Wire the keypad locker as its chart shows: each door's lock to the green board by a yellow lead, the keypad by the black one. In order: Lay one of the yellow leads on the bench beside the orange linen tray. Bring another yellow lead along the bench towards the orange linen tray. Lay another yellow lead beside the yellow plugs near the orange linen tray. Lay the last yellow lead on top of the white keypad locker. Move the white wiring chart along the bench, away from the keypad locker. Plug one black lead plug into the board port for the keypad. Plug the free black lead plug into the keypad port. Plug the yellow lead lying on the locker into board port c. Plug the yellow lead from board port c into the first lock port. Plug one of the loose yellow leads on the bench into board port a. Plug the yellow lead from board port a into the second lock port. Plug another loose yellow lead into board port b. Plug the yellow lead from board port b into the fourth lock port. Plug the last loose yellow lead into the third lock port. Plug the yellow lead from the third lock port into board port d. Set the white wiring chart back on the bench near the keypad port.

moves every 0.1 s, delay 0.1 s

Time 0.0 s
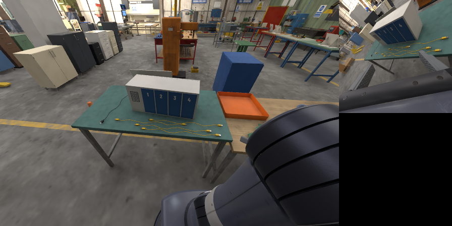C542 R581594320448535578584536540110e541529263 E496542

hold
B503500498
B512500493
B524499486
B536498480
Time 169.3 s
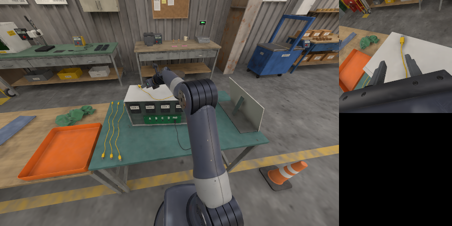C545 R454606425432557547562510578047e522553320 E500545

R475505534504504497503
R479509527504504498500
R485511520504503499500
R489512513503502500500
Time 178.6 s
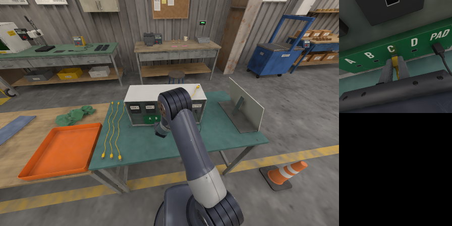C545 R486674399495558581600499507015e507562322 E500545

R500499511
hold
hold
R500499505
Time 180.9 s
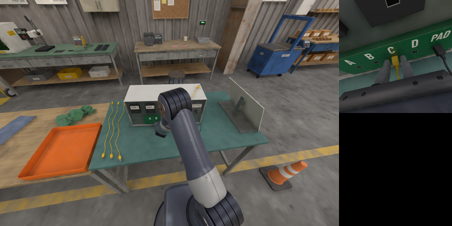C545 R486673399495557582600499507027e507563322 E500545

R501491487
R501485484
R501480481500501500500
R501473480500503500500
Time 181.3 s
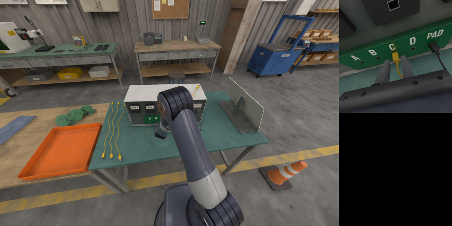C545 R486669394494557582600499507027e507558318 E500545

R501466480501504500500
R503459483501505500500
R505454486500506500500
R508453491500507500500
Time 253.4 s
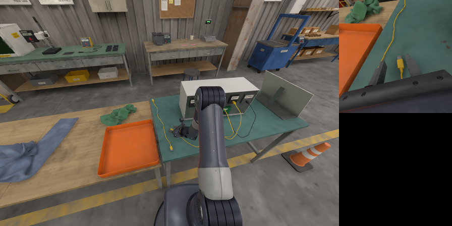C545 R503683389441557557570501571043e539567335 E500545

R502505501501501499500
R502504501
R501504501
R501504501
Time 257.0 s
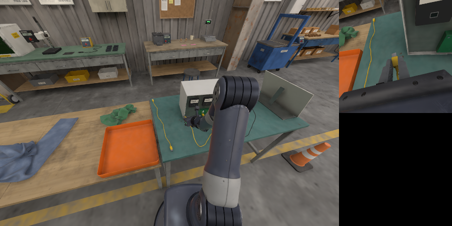C545 R532656397467558575591500540015e548548317 E500545

R538473511500515499500
R529481514500512499500
R520488517501509500500
R512494518501506500500
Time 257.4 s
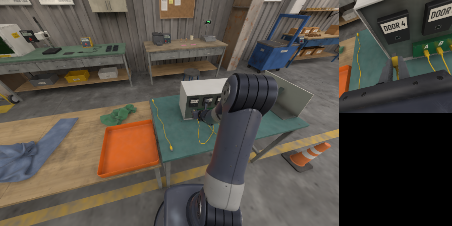C545 R547646403483558580598500520015e550542309 E500545

R505499516
R501502514500501500500
R500502507
hold
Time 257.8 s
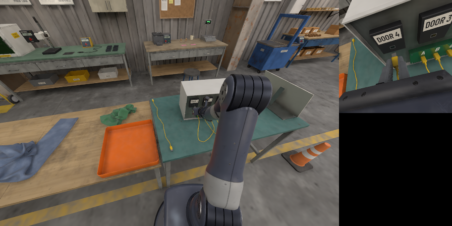C545 R548646409486558581599500517015e550544312 E500545

R500498499
hold
R500499500
R499499502
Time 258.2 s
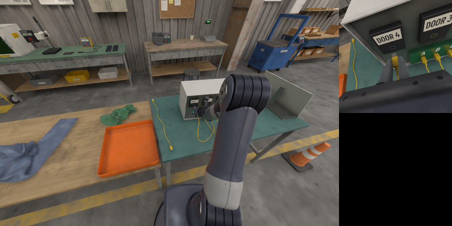C545 R548646410486558581599500517015e550544312 E500545

R499500504
R499499505
R499499505
R499499504
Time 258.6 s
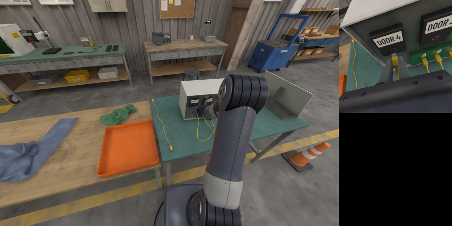C545 R548646412486558581599500517015e550545313 E500545

R499500504
R499499505501500499500
R500499505
R500499505500500500500
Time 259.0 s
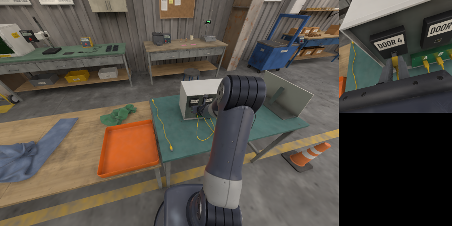C545 R547646414487557581599499517015e549546314 E500545

R500499505
R499499505
R499499506
R499499507
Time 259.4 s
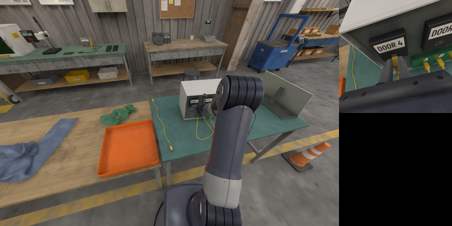C545 R547646416487558581599499516015e549547315 E500545

R499499508
R499499509
R499499511
R499499509
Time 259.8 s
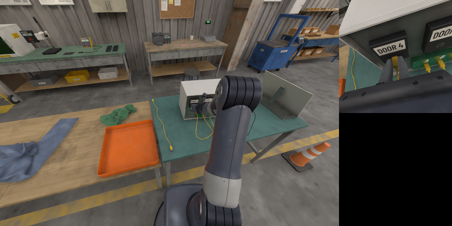C545 R546646418487558580599499517015e549547317 E500545

hold
R499499506
R500499504
R500499502
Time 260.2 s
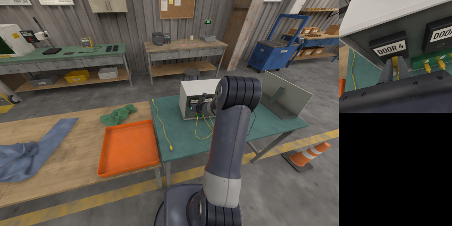C545 R546646418487558580599499516015e549548317 E500545

R500499499
R500499498
hold
R500499498
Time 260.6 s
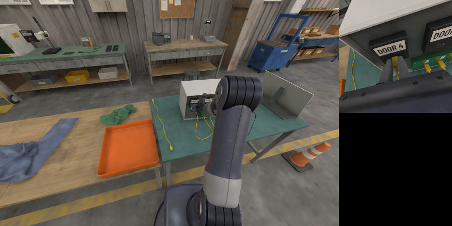C545 R547646417487558581599499517015e549547316 E500545

hold
hold
R500499498500500500512
hold
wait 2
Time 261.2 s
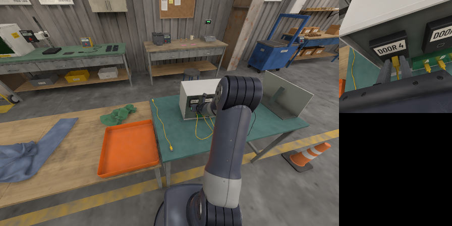C545 R547646417487558581599499516027e549547316 E500545

R501499498
R501498497
R501496494
R502493490
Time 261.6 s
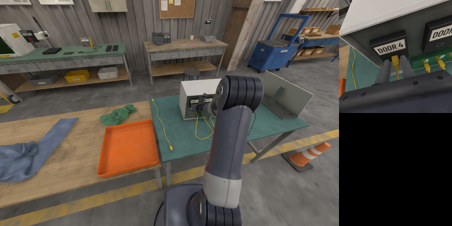C545 R547645416487558581599499517027e549547315 E500545

R502490486
R501489483499501501500
R500490482498503501500
R499492482496506502500
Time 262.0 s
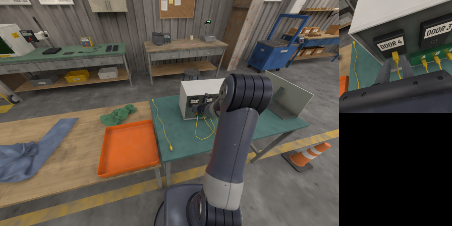C545 R547641410487558580599500515027e549543310 E500545

R498495482495509503500
R497499483493512503500
R495502484492514504500
R494503485492516504500
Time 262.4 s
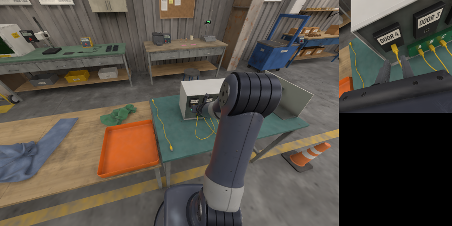C545 R547640403497565576600505500027e546539304 E500545

R494503485492517503500
R494504485493518503500
R494504485494518502500
R495503485495518502500
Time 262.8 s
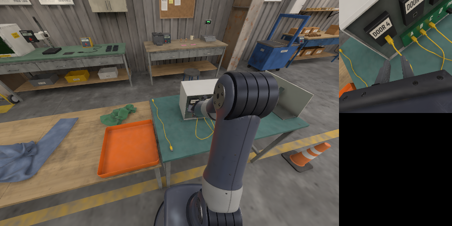C545 R544642397512573567596508474027e541537300 E500545

R495503485495518501500
R494503484496518500500
R494503485497518500500
R495502485497518499500
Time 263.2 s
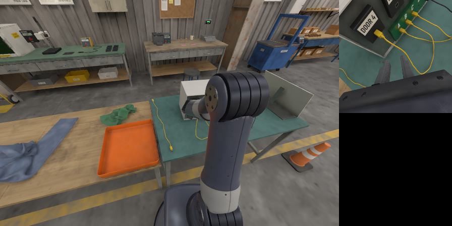C545 R542643390528577557586507449027e537537300 E500545

R495502485498519498500
R495502485499519498500
R495502484499519497500
R495501485500518496500
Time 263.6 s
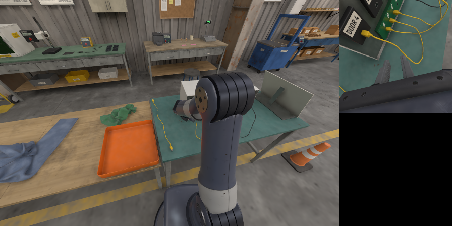C545 R540645384544578544568503427027e531538301 E500545

R495501485501518495500
R495502485501518494500
R495501486502518494500
R494502486502517494500
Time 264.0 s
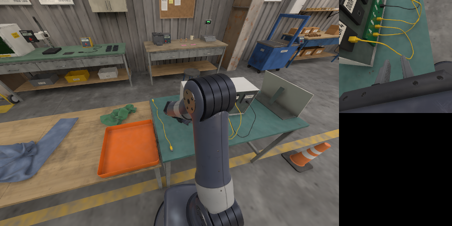C545 R537645377561573531545500411027e525541305 E500545

R494504486501517494503
R492505488501518495500
R491507489501518496500
R490509489500518497500
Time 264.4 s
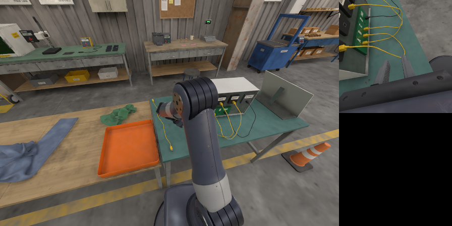C545 R534647372573567515520500402030e519546310 E500545

R489511489499519498504
R488512490499519499500
R488512490499519499503
R488511490500519499500
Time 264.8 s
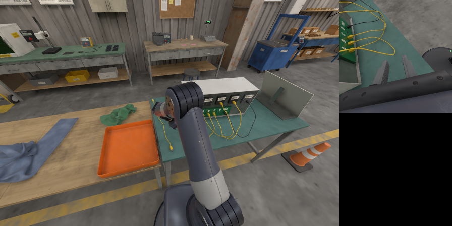C545 R529652367576565493492498400037e514554317 E500545

R488511490500519499503
R488512489499519499500
R487512489499519499500
R486512490499519499500
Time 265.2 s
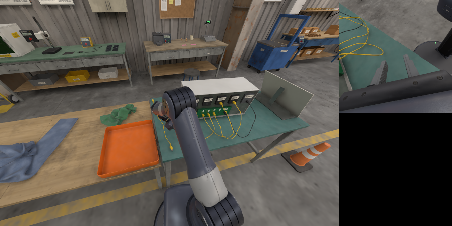C545 R523657363572563471464498407040e511562324 E500545

R487511490499519499505
R487511490499518499500
R486512490499518499503
R486512491499519499500
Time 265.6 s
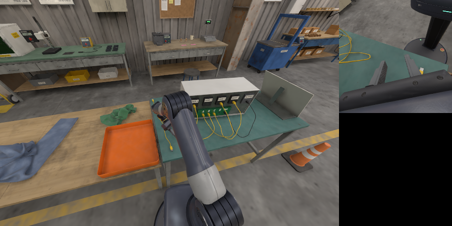C545 R517663359562561451440498420048e509570330 E500545

R486511491500519499500
R486511491500519499500
R486512490499519499505
R486512491499518499500
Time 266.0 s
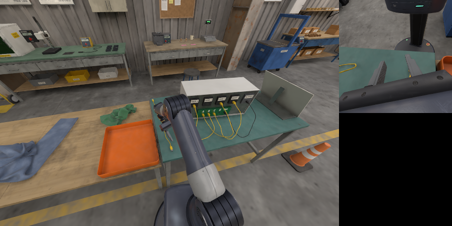C545 R510668355547560435419499441052e510577334 E500545

R487513491499516499500
R489516492499514499500
R492519492500512499500
R496519492500508500500
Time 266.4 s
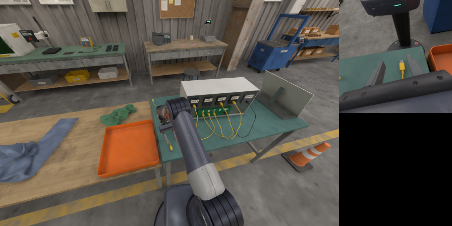C545 R505675352532558425408500461053e511583338 E500545

R499516493500504500503
R500512495500502500500
R501508496
hold
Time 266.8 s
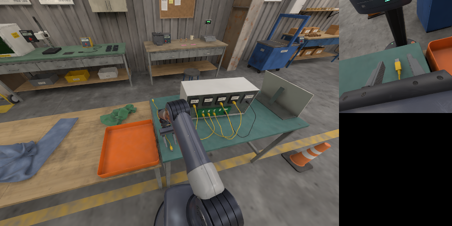C545 R504681349527557423406500467056e511587340 E500545

hold
hold
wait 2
R501500499500500500477
R501502499500499500500
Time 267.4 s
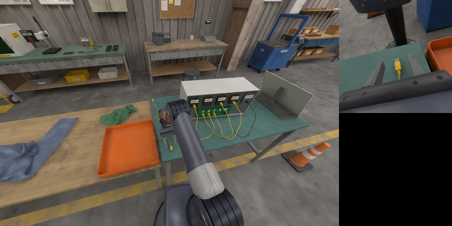C545 R504682349527557423406500467055e511588340 E500545

R501505499
R501505499
R501505499500499500500
R501505499
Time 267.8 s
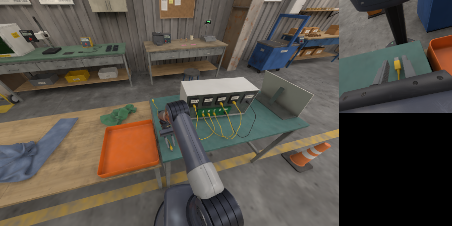C545 R504684349528557423406500466033e511589340 E500545

R501505499
R501505499501499500500
R501505499
R501505499
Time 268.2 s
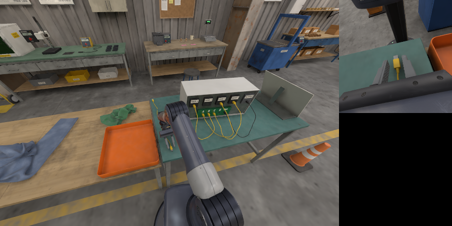C545 R504686349529558424407500464033e510591341 E500545

R501505499
R501505499
R501505499
R501505499
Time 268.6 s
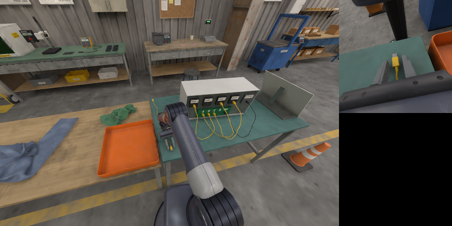C545 R504689349529558424407500464033e510593341 E500545

R501499499
hold
hold
hold
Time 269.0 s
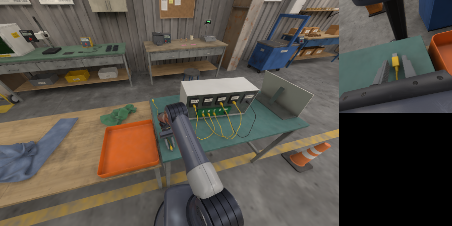C545 R504689349529558424407500464033e510593341 E500545

hold
hold
R501499499500500500467
hold
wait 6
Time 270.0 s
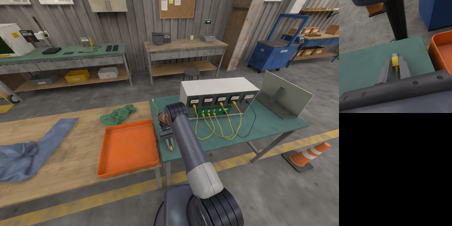C545 R504689349529558424407500464016e510593341 E500545

hold
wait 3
R501495499500499501500
R501488500501497501500
R502479500502495501500
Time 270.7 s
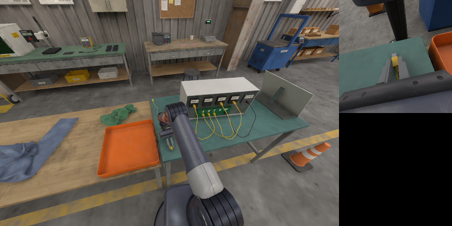C545 R504688349530558424407500463015e510592341 E500545

R504472500503492501500
R508465499503489502500
R511460497503486502500
R515458496503484503500
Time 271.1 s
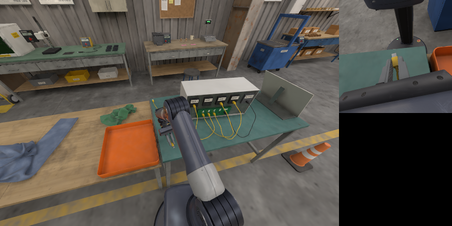C545 R507675349538562431413499451015e510581336 E500545

R517460495503483503500
R519462494502482503500
R520463494502482503500
R521463495503482503500
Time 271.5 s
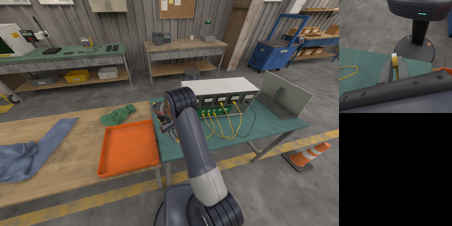C545 R514658348551567446429498430015e512563325 E500545

R521463495503481502500
R520464494502481502500
R519463494502481503500
R519463496502482503500
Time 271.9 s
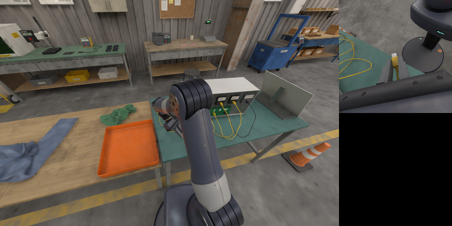C545 R523642346561571465451498413015e517548311 E500545

R520462497502482502500
R520461500502482500500
R520460502502481498500
R519460505501482497500
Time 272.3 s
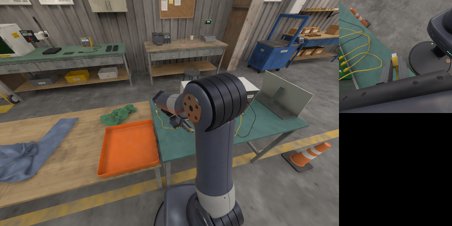C545 R531626346566573485477500403015e524537295 E500545

R519459507501482496500
R519458509501482495500
R519458509501482495500
R519458509500482495500
